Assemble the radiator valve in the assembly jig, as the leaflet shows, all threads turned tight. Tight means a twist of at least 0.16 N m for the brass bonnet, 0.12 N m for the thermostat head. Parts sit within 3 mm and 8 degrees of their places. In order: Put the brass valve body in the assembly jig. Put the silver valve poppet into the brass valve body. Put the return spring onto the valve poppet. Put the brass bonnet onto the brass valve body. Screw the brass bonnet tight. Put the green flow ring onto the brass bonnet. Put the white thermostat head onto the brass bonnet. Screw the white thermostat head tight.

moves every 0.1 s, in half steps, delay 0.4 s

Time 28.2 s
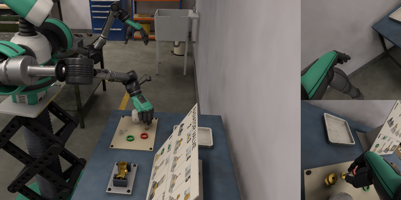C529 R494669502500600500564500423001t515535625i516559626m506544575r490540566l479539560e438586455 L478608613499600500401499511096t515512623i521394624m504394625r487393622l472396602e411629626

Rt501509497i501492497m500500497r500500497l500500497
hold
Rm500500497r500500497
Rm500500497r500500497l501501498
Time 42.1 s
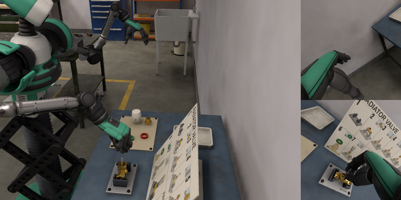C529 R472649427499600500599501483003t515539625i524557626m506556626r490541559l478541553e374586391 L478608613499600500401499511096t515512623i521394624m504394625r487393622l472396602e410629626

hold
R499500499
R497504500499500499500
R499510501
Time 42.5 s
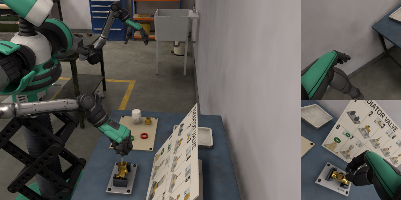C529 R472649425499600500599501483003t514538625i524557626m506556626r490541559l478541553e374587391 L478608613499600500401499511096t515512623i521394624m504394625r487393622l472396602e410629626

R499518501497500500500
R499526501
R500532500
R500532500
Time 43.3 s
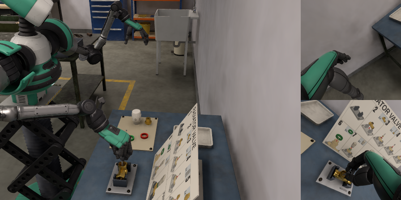C529 R472656425499600498599501483003t514538625i524556626m506556626r490541559l478541553e375587391 L478608613499600500401499511096t515512623i521394624m504394625r487393622l472396602e410629626

hold
hold
Rt501506498i499497499m500497499
R500498500t500502500i500499500m500499500
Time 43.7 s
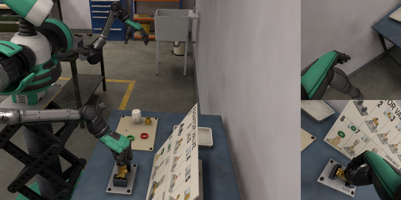C529 R472661425499600499599500483003t514538625i524556626m506556626r490541559l478541553e376588391 L478608613499600500401499511096t515512623i521394624m504394625r487393622l472396602e410629626

Rt500499500i500501500m500501500
R500498500t500499500i500501500m500501500
Rt500498500i500502500m500502500
R500496500t500498500i500503500m500503500
R500488500t500494499i500506499m500506499r500500501l500500501
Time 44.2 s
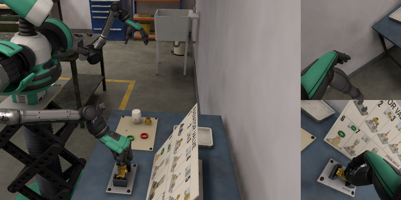C529 R472661425499600498599500483004t514537625i524557626m506557626r490541559l478541553e376588391 L478608613499600500401499511096t515512623i521394624m504394625r487393622l472396602e410629626

R499478501t500490499i500510499m500510499r500499503l500499503
R499462501t501490499i500509500m500509500r500499505l500499504
R500452500r500499505l501499504
R499458499r500500502l501499503
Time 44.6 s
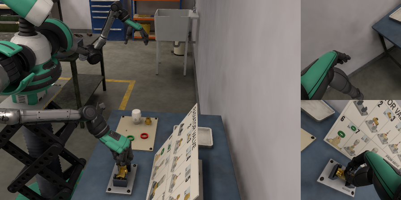C529 R472660425499600498599500483009t514535625i524559626m506559626r490541559l478541553e376588391 L478608613499600500401499511096t515512623i521394624m504394625r487393622l472396602e410629626

R500472500r500500502l500500502
R500486500l500500501
hold
hold
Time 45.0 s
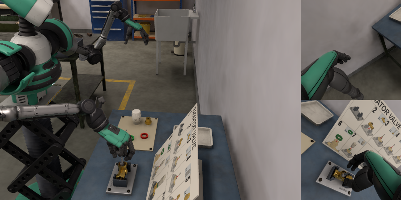C529 R472653425500600499599500483029t515525624i524569625m506569626r490540564l478540557e374587391 L478608613499600500401499511096t515512623i521394624m504394625r487393622l472396602e410629626

hold
R502500509500502500500t500496500i500504500m501504500
R506500522500506500500
R510500542500512500500
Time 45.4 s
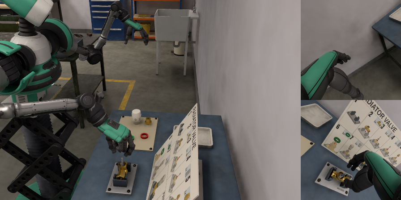C529 R472649425499600499599500483030t515524624i524570625m506569626r490540566l478539559e373587391 L478608613499600500401499511096t515512623i521394624m504394625r487393622l472396602e410629626

R517502560500516500500
R521504580500522500500e585474523
R525504593500526500500
R524502596499526499500
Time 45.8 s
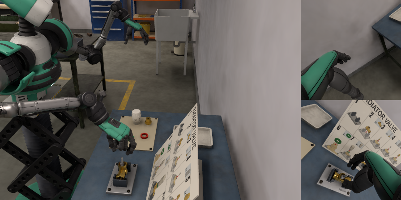C529 R473649428499600499598500480037t515521624i524573625m507573626r490540566l478539559e375587391 L478608613499600500401499511096t515512623i521394624m504394625r487393622l472396602e410629626

R524502596500526500500
R525502593501526499500
R523504595501526499500
R524504596500526500500e589496584
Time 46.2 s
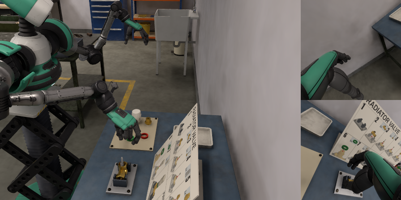C529 R478650446499600499593500463038t515520624i524573625m507573626r490540566l478539559e393582396 L478608613499600500401499511096t515512623i521394624m504394625r487393622l472396602e411629626

R526502601500528500500e584496597
R526502601499528499500
R526502601500526497500
R524504599501526499500
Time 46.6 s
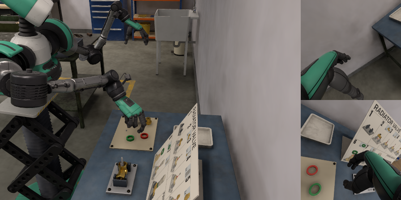C529 R484651467500600500584500446038t515520624i524573625m507573626r490540566l478539559e414580410 L478608613499600500401499511096t515512623i521394624m504394625r487393622l472396602e411629626

R526502595500526500500
R523504589500524500500
R521510583500522497500
R517522570500518497500
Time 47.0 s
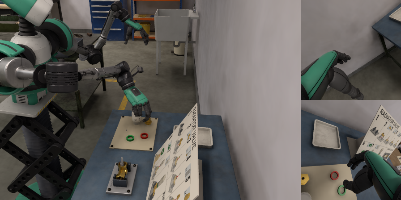C529 R490652489500600500571500429038t515520624i524573625m507573626r490540566l478539559e431581432 L478608613499600500401499511096t515512623i521394624m504394625r487393622l472396602e410629626

R513532553501514499500
R508540530501508499500e501538543
R504542513e498544515
R500534503e498536504
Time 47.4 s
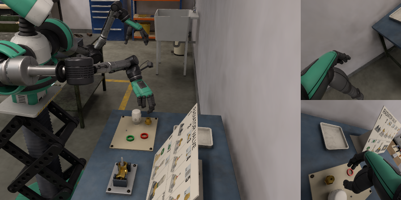C529 R495654508500600500557500418038t515520624i524573625m507573626r490540566l478539559e438585455 L478608613499600500401499511096t515512623i521394624m504394625r487393622l472396602e410629626

R499522499e499524499
hold
R500502500
hold
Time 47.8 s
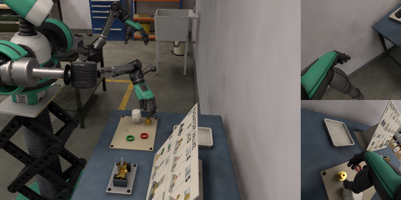C529 R496662514500600500552500415038t515520624i524573625m507573626r490540566l478539559e438593466 L478608613499600500401499511096t515512623i521394624m504394625r487393622l472396602e410629626

hold
R499506499
R500512497e499518501
R501522499e496532501
R501528499500502500500e494536503
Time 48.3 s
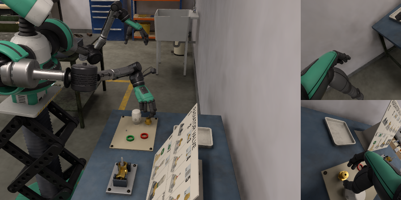C529 R496664514500600500553500415038t515520624i524573625m507573626r490540566l478539559e438597466 L478608613499600500401499511096t515512623i521394624m504394625r487393622l472396602e410629626

R500526500e496530504
R500518500500500500500e496522501
hold
hold
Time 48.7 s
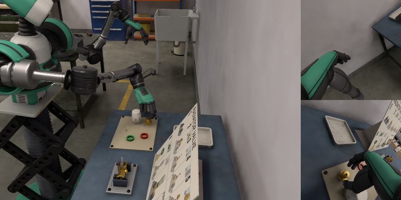C529 R496667514500600500553500415038t515520624i524573625m507573626r490540566l478539559e438600466 L478608613499600500401499511096t515512623i521394624m504394625r487393622l472396602e410629626

R500500500
Rt500506500i500495500m500494500
hold
Ri500495500m500494499
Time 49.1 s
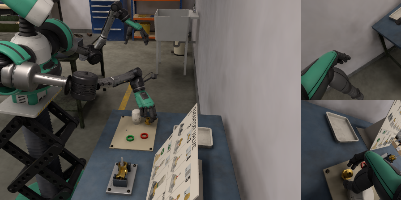C529 R497671513500600500552500415038t515520624i524573625m507573626r490540566l478539559e437605466 L478608613499600500401499511096t515512623i521394624m504394625r487393622l472396602e411629626

Rt500504500i500495500m500494499
Rt500504500i500495500m500494500
Ri500495500
Rt500504500i500494500m500501500
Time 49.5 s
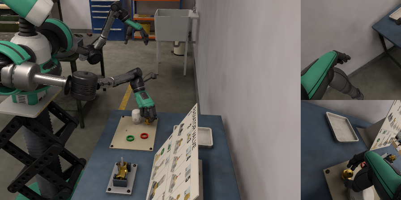C529 R497672513500600500552500415029t515525624i524569625m507568626r490540566l478539559e437605466 L478608613499600500401499511096t515512623i521394624m504394625r487393622l472396602e411629626

Rt500499500i500494500
Ri499494500
Rt500505499i499498499m499496499
Rt501513497i499497498m499493498r500500498l501500498
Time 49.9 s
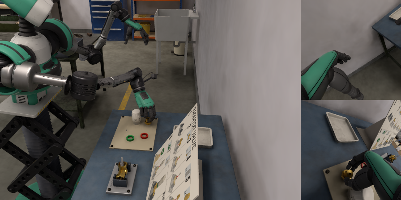C529 R497672513500600500552500415020t515528624i524563626m507563626r490540566l478539559e437605466 L478608613499600500401499511096t515512623i521394624m504394625r487393622l472396602e411629626

Rr500500497
Rt501509498m500496499l501500497
Rt501509498i499496499m500495499r500500497
Rt501511497i499495499m500494498r500500497l501500498
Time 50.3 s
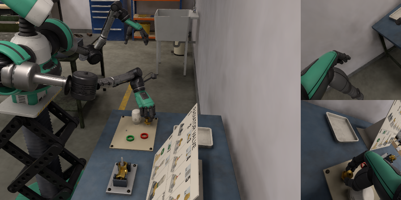C529 R497672513500600500552500415018t515528624i524560626m506563625r490540566l478539559e437605466 L478608613499600500401499511096t515512623i521394624m504394625r487393622l472396602e411629626

Rr500500497l500500498
Rt501512497m500493498r500500497l500500498
R499494499i499495498l500500498
R499486499r500501497l500501498
R499472499
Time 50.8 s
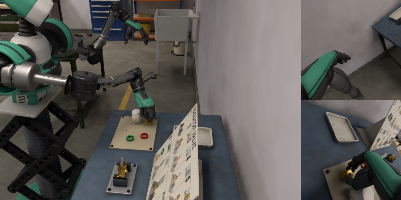C529 R497672514500600500552500415016t515530624i524560625m506562625r490540562l479539556e437605466 L478608613499600500401499511096t515512623i521394624m504394625r487393622l472396602e411629626

R499458499
R498448489500496500500t501513496r500501499l500501499
R493446471500490500500t501515495i499494498m500492496
R487450450500482500500t501516495i499493498m499491496r499501499l500501499
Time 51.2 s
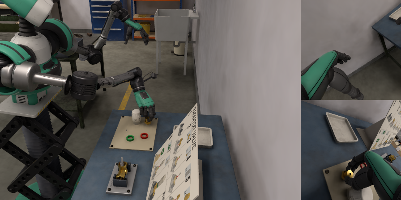C529 R496670513500600500552500415015t515531624i524559625m506562626r490540558l479540553e437604466 L478608613499600500401499511096t515512623i521394624m504394625r487393622l472396602e411629626

R481460425499476501500t501517495r499501499
R477470408499470501500m499490496
R474476402500468500500r500501499
R473478401501466501500
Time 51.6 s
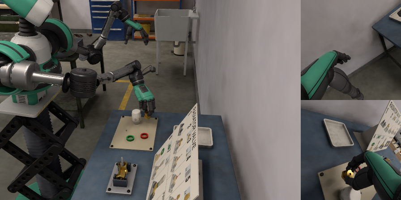C529 R496660511500600500555500417015t515531624i524559625m506562626r490541557l478541552e438599460 L478608613499600500401499511096t515512623i521394624m504394625r487393622l472396602e411629626

R474478399500466503500
R474476397499466501500
R474476397500466500500
R473478398500466500500
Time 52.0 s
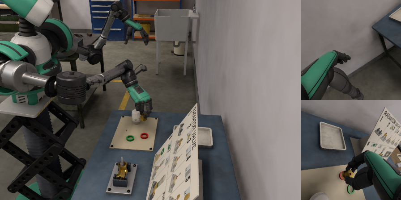C529 R491653492501600500572499430014t515532624i524558625m505562625r490542556l478542551e433593436 L478608613499600500401499511096t515512623i521394624m504394625r487393622l472396602e411629626

R474478399500466500500
R474476399500466500500
R474476399500466500500
R474476399500466500500
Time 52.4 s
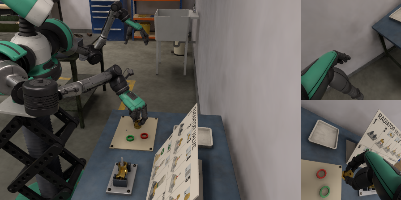C529 R485648470501600500587499451014t515532624i524558625m505562626r490543556l478542551e416589411 L478608613499600500401499511096t515512623i521394624m504394625r487393622l472396602e411629626

R474478399500466500500
R477484411500470500500
R483494430500476500500
R490502453500484500500
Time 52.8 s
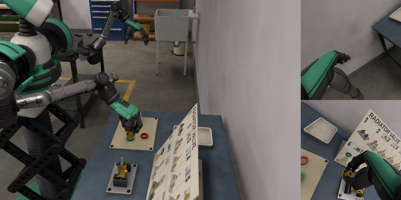C529 R479643448501600499597499475014t515532624i524558625m505562626r490543556l478542551e392588396 L478608613499600500401499511096t515512623i521394624m504394625r487393622l472396602e411629626

R496506474499490501500t500516495m500489495
R498506489
hold
hold
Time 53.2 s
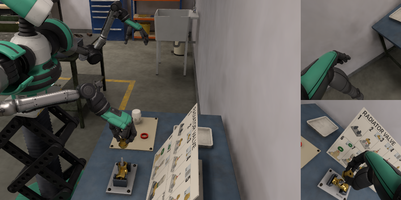C529 R474640429502600500600498497014t515532624i524558625m505562626r490543556l478542551e373589391 L478608613499600500401499511096t515512623i521394624m504394625r487393622l472396602e411629626

hold
R499502501499500499500
R499506501
R496512501496500498500
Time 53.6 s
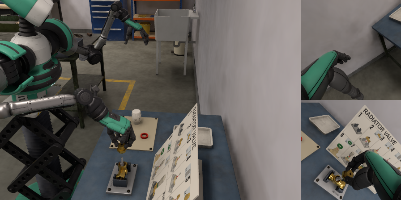C529 R473641425501600499600499502014t515532624i524558625m506562625r490543556l478542551e371589391 L478608613499600500401499511096t515512623i521394624m504394625r487393622l472396602e411629626

R494518503495500497500
R497522503
R499526501
R500528500
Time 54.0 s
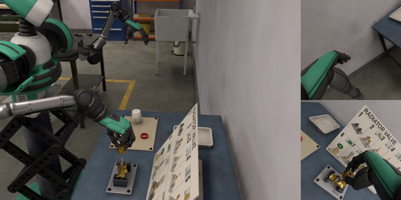C529 R473642426502600498600498502014t515532624i524558625m506562625r490543556l478542551e371589391 L478608613499600500401499511096t515512623i521394624m504394625r487393622l472396602e411629626

R500530500
R500526500
R499524499
R499518501
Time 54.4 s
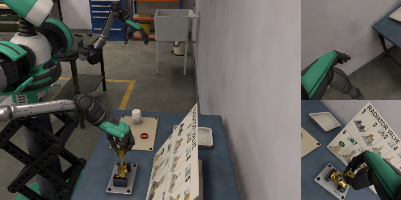C529 R473648426503600496600497502014t515532624i524558625m506562625r490543556l478542551e371590391 L478608613499600500401499511096t515512623i521394624m504394625r487393622l472396602e411629626

R499510501
R500504500
hold
hold
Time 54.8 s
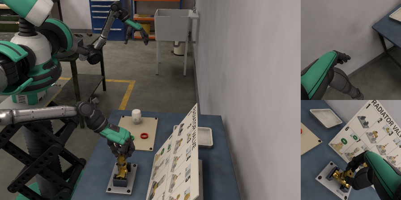C529 R473654426503600496600497502014t515532624i524558625m506562625r490543556l478542551e371591391 L478608613499600500401499511096t515512623i521394624m504394625r487393622l472396602e411629626

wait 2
R500500500
R500504500t499515495i498495498m500488494
R500508500501500501500
R500508500
R500506500
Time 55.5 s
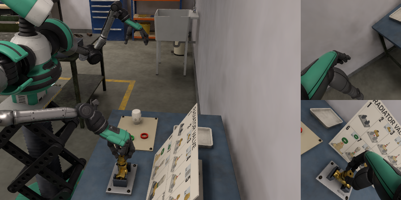C529 R473655426503600496600497502014t515532624i524558625m506562625r490543556l478542551e372591391 L478608613499600500401499511096t515512623i521394624m504394625r487393622l472396602e411629626

Rt501516495i499496499m500489495
R499502499
hold
hold
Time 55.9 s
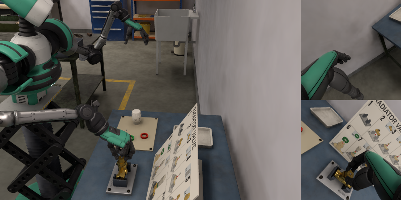C529 R473656426502600497600498502014t514531624i523558625m506562625r490543556l478542551e372591391 L478608613499600500401499511096t515512623i521394624m504394625r487393622l472396602e411629626

R501504499500522500500t501520493i499494498m500488494
R503504500500548500500m500487494
R503504500501576501500
R504504499501598501500t503520493e571502514
R504504499500608500500
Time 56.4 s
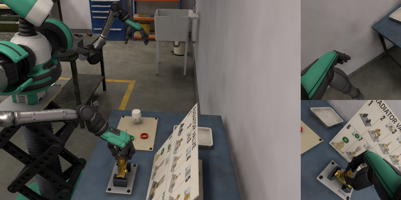C529 R473656426502600497600498500014t514531624i523558625m506562625r490543556l478542551e372591391 L478608613499600500401499511096t515512623i521394624m504394625r487393622l472396602e411629626

R504504499499610501500
R503504497499610501500
R502504496499608501500e594508548
R500504497499608501500t505520493
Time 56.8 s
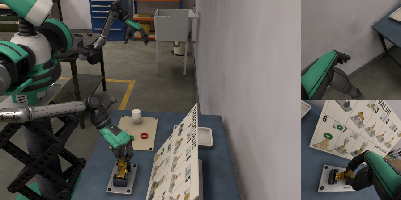C529 R474656426501600498582498443014t512531624i524557625m507562625r490543556l478542551e381592392 L478608613499600500401499511096t515512623i521394624m504394625r487393622l472396602e411629626

R499504496499610501500e576498552
R497504497500610503500e568478552
R497504497500608503500e562464552
R496504496499608501500e551462548
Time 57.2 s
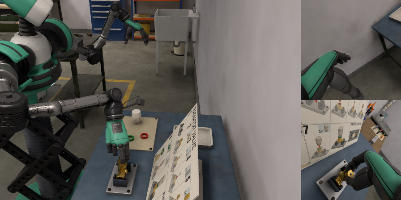C529 R474657425499600498516498401014t513531624i524557625m507562625r490543556l478542551e401593400 L478608613499600500401499511096t515512623i521394624m504394625r487393622l472396602e410629626

R496502496499610501500e542468543
R497502497500610500500e527478533
R496502498500610500500
R496502498501608499500
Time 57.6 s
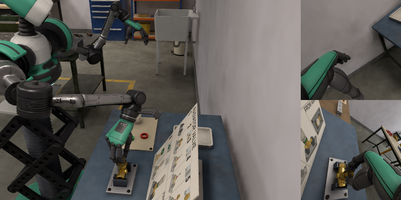C529 R474657424497600500439498421013t514532624i524558625m507562625r490543556l478542551e416589411 L478608613499600500401499511096t515512623i521394624m504394625r487393622l472396602e410629626

R494502500501608499500m499486493e491516484
R496502501500610500500
R496502501501610501500
R496502504501608499500
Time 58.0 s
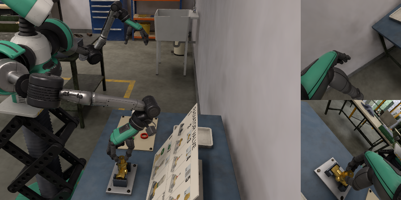C529 R473657424498600501400498490014t514532624i524558625m507562625r490543556l478542551e422586417 L478608613499600500401499511096t515512623i521394624m504394625r487393622l472396602e410629626

R496502504501608499500
R496502504501608499500
R498502504501606499500
R498502504501586499500
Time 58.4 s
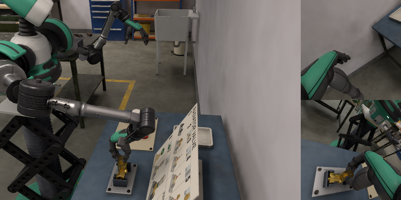C529 R472657424499600502425498566014t514531624i524558625m507562624r490543556l478542551e417589411 L478608613499600500401499511096t515512623i521394624m504394625r487393622l472396602e410629626

R500502503501562499500t503516496i499496499m499490496
R501502501501534499500t501505499i500499500m500496499
R500500500t500499500i500501500m500501500
hold
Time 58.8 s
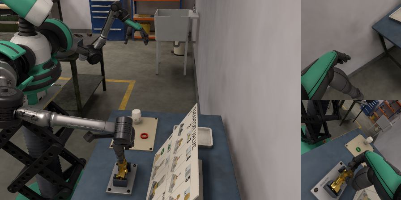C529 R472657425502600502492499600014t514531624i524558625m507562624r490543556l478542551e399589399 L478608613499600500401499511096t515512623i521394624m504394625r487393622l472396602e410629626

Rt500499500i500502500m500502500
Rt500498500i500503500m500502500
Rt500494500i500508500m500506500r500499501l500499501
Rt501493500i500510500m500507500r500497503
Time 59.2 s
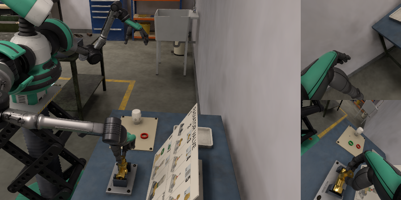C529 R472657425503600502514498599017t514529624i524559625m507563625r490543556l478542551e392589395 L478608613499600500401499511096t515512623i521394624m504394625r487393622l472396602e410629626

R500500500500496500500t501496500m500505500r500498506l501498505
R501500501499478501500m500501500r500499504l501499504
R503498500499454501500r500500503l501498504
R504498499499424501500r500501504l501499503
